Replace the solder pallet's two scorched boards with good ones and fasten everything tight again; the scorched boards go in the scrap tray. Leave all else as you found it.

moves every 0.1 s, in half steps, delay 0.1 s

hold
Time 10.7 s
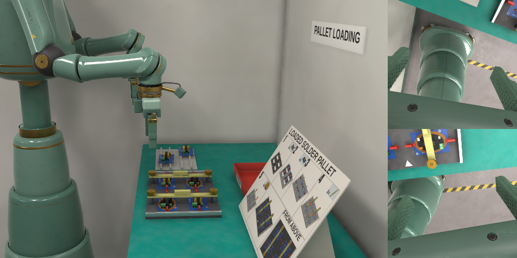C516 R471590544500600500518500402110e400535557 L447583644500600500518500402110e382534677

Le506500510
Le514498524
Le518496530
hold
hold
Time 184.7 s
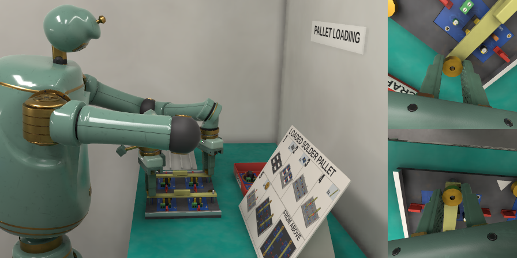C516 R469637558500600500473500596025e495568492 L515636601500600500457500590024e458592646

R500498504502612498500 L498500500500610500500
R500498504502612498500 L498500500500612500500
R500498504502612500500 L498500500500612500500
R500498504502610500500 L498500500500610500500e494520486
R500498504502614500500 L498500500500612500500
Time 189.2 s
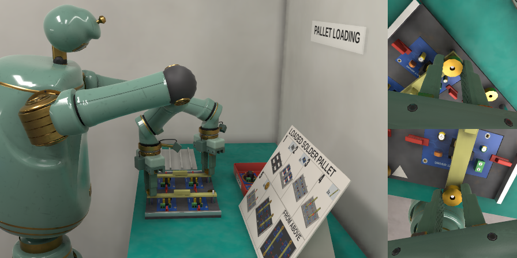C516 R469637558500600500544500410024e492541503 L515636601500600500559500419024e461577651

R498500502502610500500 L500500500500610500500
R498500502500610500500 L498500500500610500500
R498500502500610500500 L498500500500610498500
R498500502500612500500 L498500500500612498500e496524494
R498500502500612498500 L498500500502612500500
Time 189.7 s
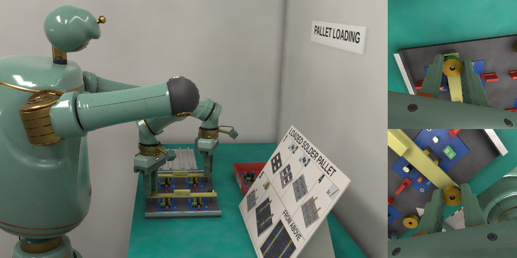C516 R469637558500600500446500416023e493547499 L515636601501600499461500408024e460582651

R498500502500612498500 L498500500502610500500
R498500502502612500500 L498500500500612500500
R498500504502612500500 L498500500500612500500
R500500504502612500500 L498500500500612500500
R500500504502612498500 L498500500500612500500e494524490
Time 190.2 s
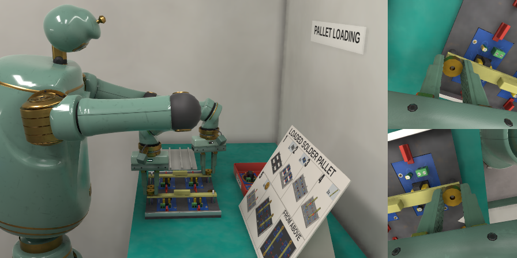C516 R469637558500600499400500494023e495556496 L515636601500600500403500477024e459587649

R500500504502612498500e500544486 L498500500500610498500
R500498504502612498500 L498500500500612498500
R500498504502612498500 L498500500500612500500
R500498504502610498500 L498500500500610500500
R500498504502612498500 L498500500500612500500
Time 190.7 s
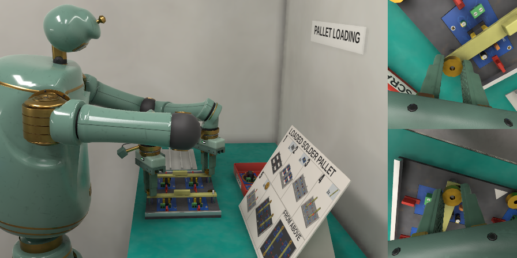C516 R469637558500600500445500583023e495566493 L515636601500600500431500573024e458592647

R500498504502612498500 L498500500502612500500
R500498504502612500500 L498500500502610500500e496522486
R500498504502612500500 L498500500500612500500
R500498504502610500500 L500500500500612500500
R500498504502612500500 L500500500500612500500
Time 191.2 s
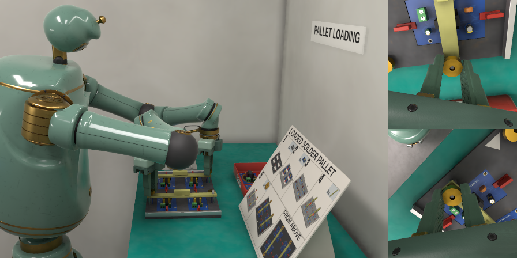C516 R469637558500600500544500590023e493577491 L515636601500600500529500596023e457597644

R500498504502612500500 L498500500500610500500
R500498504502604500500 L498500500500604500500e494520486
R500498502502566498500 L498500500500566500500
hold
R500498502500504500500
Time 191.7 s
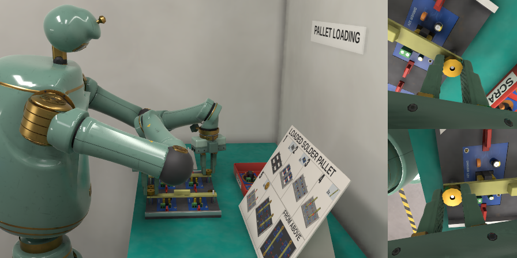C516 R469637558500600500598500519023e490587490 L515636601500600500593500536023e456601641

L498500500500500500500
hold
R500498502500496500514 L498500500500496500515
R500498502500476500511 L498500500500476500511
R498498502500450500500 L500498500500452500500
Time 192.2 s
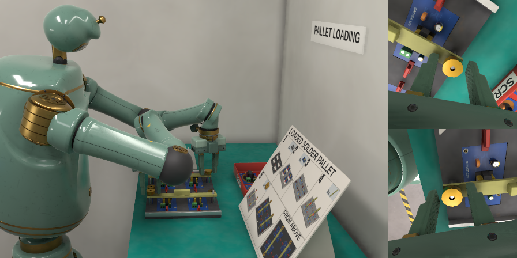C516 R469637558500600500598500522037e490587490 L514637601500600500592500538038e456601641

R498500500500422500500 L500498500500422500500
R500500500500402500500 L500498500500400500500
R500498500500392500500 L500498500498392500500e502488510
R498498500500388500500 L500498500498390498500
R498498498500388500500 L498498500500388500500
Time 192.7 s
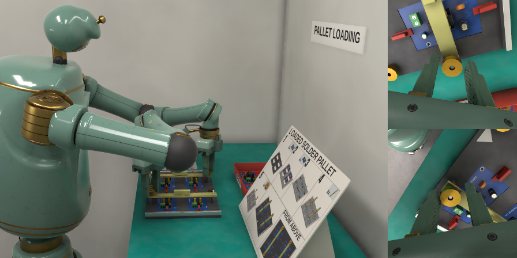C516 R470637559500600500559500581034e493579491 L515636601500600500544500590034e457597643

R498498498500390500500 L498498500500388500500
R498500500500390500500 L500498500500390500500
R500500500500388500500 L500498500500390500500
R500498500500390500500 L498498500500390500500e502488506
R500498500500390500500 L498498500500388500500
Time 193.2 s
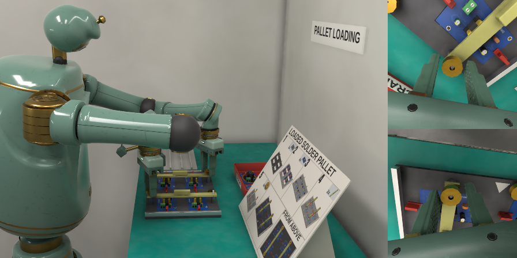C516 R469637559500600500449500586034e495568493 L515636601500600500435500576034e458592646

R498498500500390500500 L498500500500390500500
R498498500500390500500 L500498500498390500500
R500498500500390500500 L500498500498390500500
R500500498500390500500 L498498500500388500500
R500500498498388502500 L498498498500388500500
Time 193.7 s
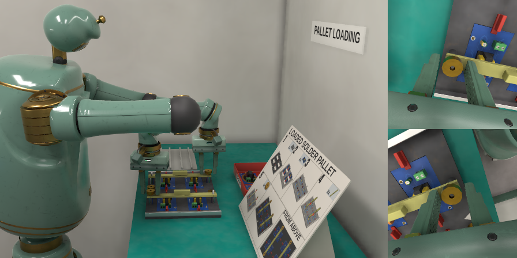C516 R469637559500600500400500499034e495558495 L515637601500600500402500482034e459588649

R498498500498390502500 L498498498500390500500
R498498500500390500500 L500498500500390500500e502488504
R498498498500390500500 L500498500498390500500
R500498500500390500500 L500500500498390500500
R500498500500388500500 L498498500500390500500
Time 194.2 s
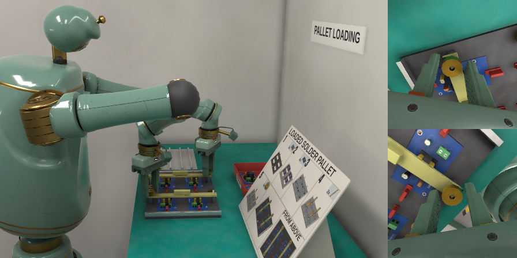C516 R469637558500600500450500413034e494549499 L515636601501600500466500406034e460583650

R500500500500388500500 L498498500500388500500
R498500500500390500500 L498498500498388500500
R498498500498390500500 L500498500498388500500
R500498498498396500500 L500498500500396500500
R500500500500434500500 L498498498500436500500
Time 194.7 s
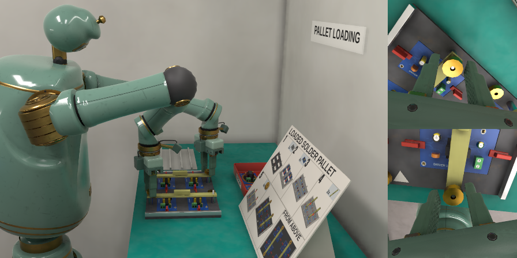C516 R469637559500600500550500413034e492542503 L515636601500600500564500423034e461578651

hold
hold
L500500500500500500500
hold
R500498498500504500466 L500498500500504500466
R500498500500522500500 L498498500500524500500
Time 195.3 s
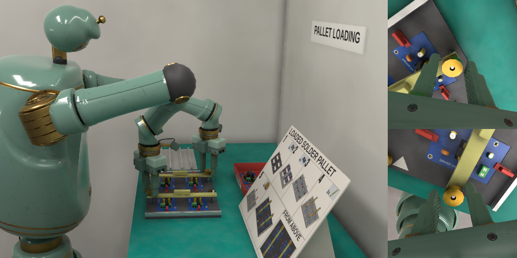C516 R469637559500600500565500424034e491540504 L515637601500600500578500437034e462576651

R498498500500548500500 L498498500500548500500
R498498500500578500500 L498498500500576500500
R498498500500600500500 L498498500500600500500
R498498502500610500500 L498498500500610500500e494526496
R498498502500612500500 L498498500500612500500
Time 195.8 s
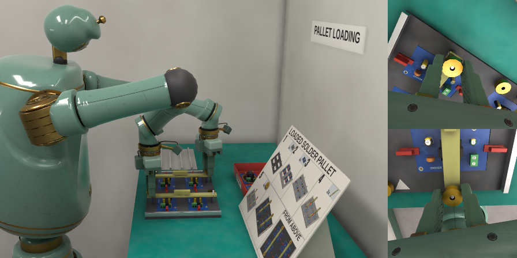C516 R470637558500600500526500404025e492543502 L515636601500600500543500410025e461579651

R498498502500612500500 L498498500500612500500
R498498502502612500500 L498498500500612500500
R498498502502610500500 L498498500500610500500
R498498502502610500500 L498498500500610500500
R498498504502610500500 L498498500500612500500
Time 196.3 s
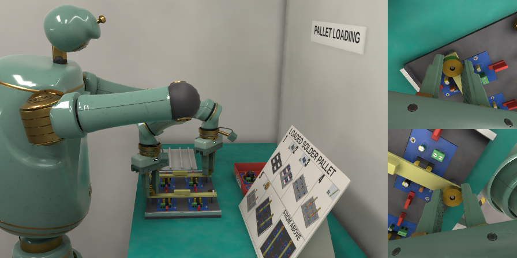C516 R469637558500600500423500437025e494551498 L515637601500600500435500424025e460584650

R498498504502610498500 L498498500500612500500
R498498504500610498500 L498498500500610500500
R498498504502610498500 L498498500500610498500e496524490
R500498504502612498500 L498498500500610498500
R500498504502612500500 L498498500500612498500
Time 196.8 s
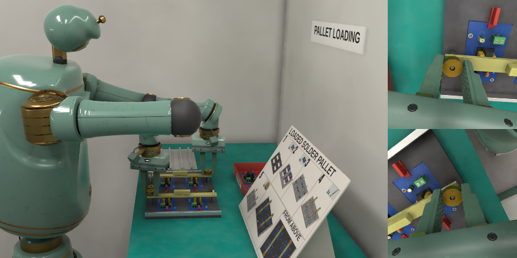C516 R469637558500600499406500535025e495560495 L515637601500600500402500518025e459589648

R500498504502610500500 L498498500500610498500
R500498504502612498500 L498498500500612500500
R500498504502612498500 L498498500500612500500
R500498504502612500500 L498498500500612498500e496522488
R500498504502610500500 L498498500500612498500
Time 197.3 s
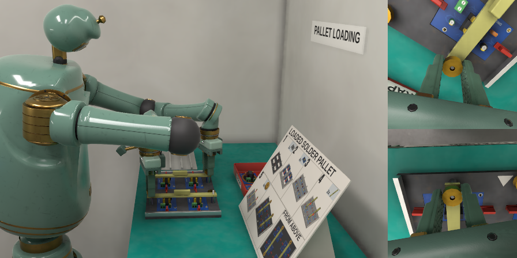C516 R469637558500600500474500596025e494570492 L515637601500600500457500590025e458593646

R500498504502612500500 L498498500500612500500
R500498502502610498500 L498498500500610500500
R500498502502610498500 L498498500500610500500
R500498502502610500500 L498498500500610500500e496520484
R500498502502604500500 L498498500500604500500
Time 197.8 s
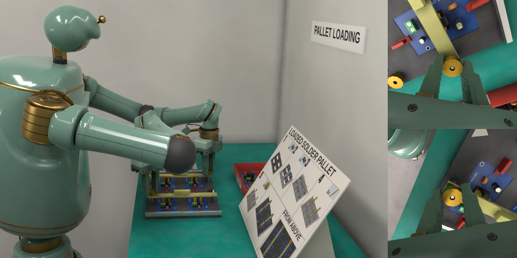C516 R469637558500600499577500563025e492581490 L515637601500600500565500576025e457598643

R498498502502566500500 L498498500500566500500
hold
hold
hold
R498498502500476500515 L498498500500476500515
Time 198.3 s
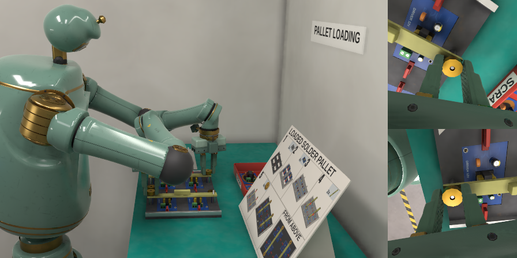C516 R469637558500600500598500518025e490586489 L515637601500600500594500535025e456601641

R498498502500448500510 L498498500500450500509
R498498502500420500500 L500498500500422500500
R500498500500400500500 L500500500500400500500
R500498500500392500500 L498500500500392500500e502488510
R498498500500390500500 L498498500500390500500
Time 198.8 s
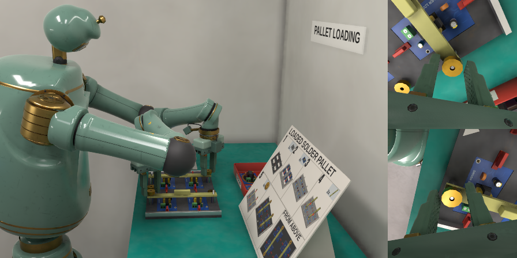C516 R469637559500600500574500568035e492580490 L515637601500600500561500579034e457598643

R498498500500388500500 L498498498500388500500
R498498498500388500500 L500498500500388500500
R500500500500390500500 L500498500500388500500
R500500500500388500500 L500498500500388500500e502488508
R498498500500388500500 L498498500500388500500
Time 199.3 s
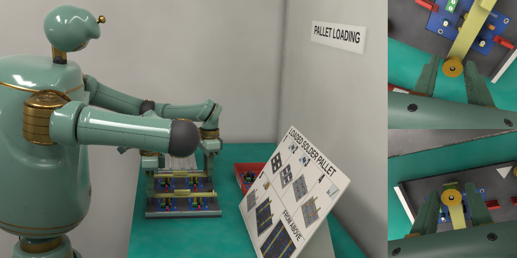C516 R469637559500600500479500598035e494569492 L515637601500600500462500593034e458593646

R498498498500390500500 L498498500500390500500
R500498498500390500500 L500498500500390498500
R500498500500388500500 L500498500500388500500
R500498500500388500500 L500498500498388500500
R500498500500390500500 L498498498498390500500
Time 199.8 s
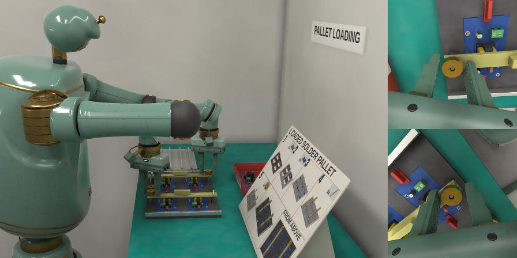C516 R469637559500600500405500530035e495559495 L515637601500600500401500513034e459589648

R498498500498388500500 L498498498500388500500
R498500500498388500500 L498498500500388500500e502488504
R500500500500390502500 L500500502498390500500
R500498500500390502500 L500500500498390500500
R498498498500388500500 L500498500500388500500
